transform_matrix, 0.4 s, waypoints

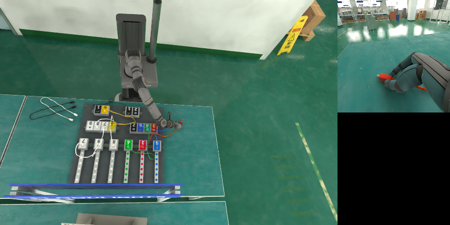R 484 346 2, -55 48 -68, 66 75 0, 2, tips 13 28 104, 13 49 105, 5 37 61. Base. Camera 1071 -45 1366, -44 20 -88, 14 98 15
matrix: -0.512 0.661 -0.548 0.484 0.452 0.750 0.483 0.346 0.730 0.000 -0.683 0.002; gripper: 0.002; thumb: 0.013 0.028 0.104; index: 0.013 0.049 0.105; middle: 0.005 0.037 0.061
base: 0.000 0.000 0.000

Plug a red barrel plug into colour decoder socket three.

matrix: -0.508 0.668 -0.543 0.473 0.456 0.744 0.488 0.327 0.730 0.001 -0.683 0.070; gripper: 0.000; thumb: 0.014 0.036 0.102; index: 0.015 0.040 0.103; middle: 0.005 0.037 0.057
